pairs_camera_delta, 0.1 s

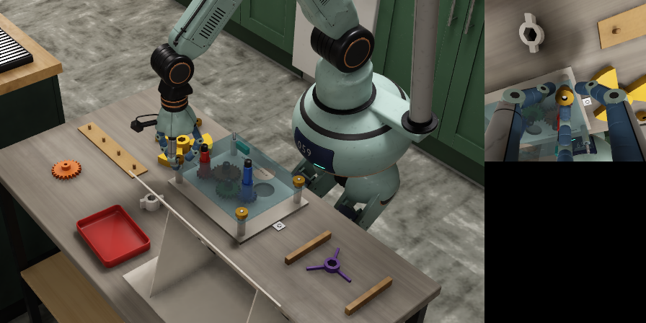R -150 -8 1677, -1 78 63, 15 -62 77, 33, tips 0 -25 147, 22 12 146, -21 12 146. Base. Camera 1115, 2 -78 -63

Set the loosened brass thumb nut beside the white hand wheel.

position x=+0 y=+0 z=-1 rotation rx=+0.0 ry=+21.7 rz=+17.8 grip=-6 thumb thumb_x=+0 thumb_y=+5 thumb_z=+0 index index_x=-4 index_y=-2 index_z=-1 middle middle_x=+4 middle_y=-2 middle_z=-1 | base forward=+0 left=+0 turn_left=+0.0
